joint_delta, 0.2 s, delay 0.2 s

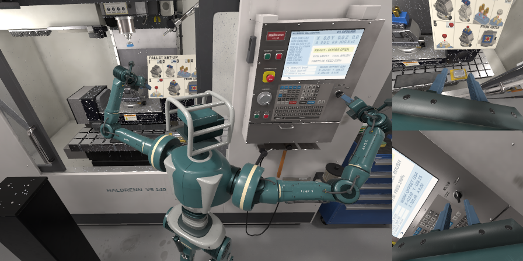R joints 96 68 -52 64 -57 54 2, 586 -473 1479, 87 49 0, 38 -66 -65, 30. L joints 50 104 20 100 -81 108 20, 267 505 1478, 77 15 -63, 20 -98 1, 46. Torso joints 491. Base. Camera -492 -321 1886, 70 45 -55, 52 -85 -3

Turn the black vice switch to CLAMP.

R482575527544532532452500 L500500500500499500500500 B500500500
